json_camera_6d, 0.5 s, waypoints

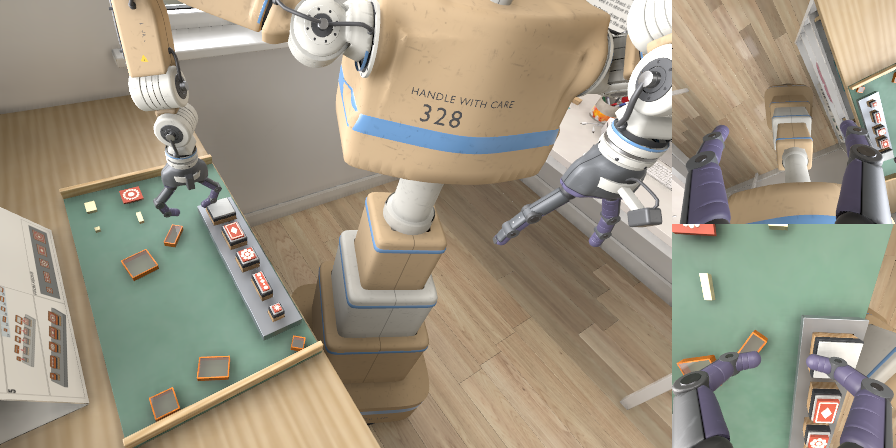R -330 -30 920, -15 66 73, 84 -31 45, 47, tips 0 -32 131, 0 31 131. L 301 19 562, -15 66 74, -98 -3 -17, 126, tips 0 75 146, 0 -74 147. Base. Camera 767, 15 -66 -74
{"right": {"position": [-0.330, -0.030, 0.920], "rotation": [-0.519, -0.684, 0.513, 0.842, -0.305, 0.446], "gripper": 0.047, "thumb": [0.000, -0.032, 0.131], "index": [0.000, 0.031, 0.131]}, "left": {"position": [0.301, 0.019, 0.562], "rotation": [0.095, 0.751, -0.653, -0.985, -0.026, -0.173], "gripper": 0.126, "thumb": [0.000, 0.075, 0.146], "index": [0.000, -0.074, 0.147]}, "base": [0.000, 0.000, 0.000]}

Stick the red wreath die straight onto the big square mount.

{"right": {"position": [-0.494, -0.074, 0.973], "rotation": [-0.511, -0.689, 0.515, 0.846, -0.299, 0.441], "gripper": 0.048, "thumb": [0.000, -0.033, 0.131], "index": [0.000, 0.032, 0.130]}, "left": {"position": [0.301, 0.019, 0.562], "rotation": [0.095, 0.751, -0.653, -0.985, -0.026, -0.173], "gripper": 0.126, "thumb": [0.000, 0.075, 0.146], "index": [0.000, -0.074, 0.147]}, "base": [0.000, 0.000, 0.000]}
